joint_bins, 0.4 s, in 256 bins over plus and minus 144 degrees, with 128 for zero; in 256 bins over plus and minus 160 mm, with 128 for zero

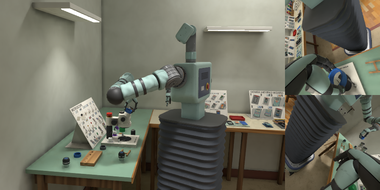R joints 3 74 -8 109 138 -98 -52, 305 -356 221, 0 -1 -100, -17 99 -1, 59, tips 12 -10 103, 12 88 104, 5 37 62. L joints 49 56 -46 127 114 -102 -25, 351 154 264, 37 19 -91, 52 77 37, 37, tips 13 -12 104, 20 -62 106, 5 -62 105. Torso joints 334. Base. Camera -495 1409 631, 50 -85 -17, -86 -51 2

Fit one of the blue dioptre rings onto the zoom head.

128 128 128 128 128 128 128 188 128 128 128 128 128 128 128 128 128 140 115 119 120 129 121 133 72 128 128 128 128 128 128 128 128 128 128 128 128 128
